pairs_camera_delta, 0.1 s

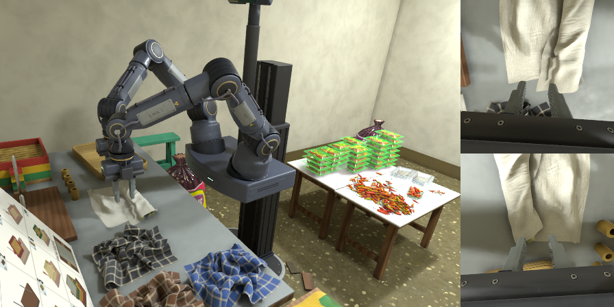R -401 60 1138, -7 92 39, -83 16 -54, 34. L -323 130 988, -7 92 39, 83 -16 53, 34. Base. Camera 1390, 7 -92 -39

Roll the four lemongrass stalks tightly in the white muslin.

R: position x=+0 y=+0 z=+0 | L: position x=+6 y=+13 z=+0 rotation rx=+0.6 ry=+0.1 rz=-0.3 grip=-4 | base forward=+0 left=+0 turn_left=+0.0
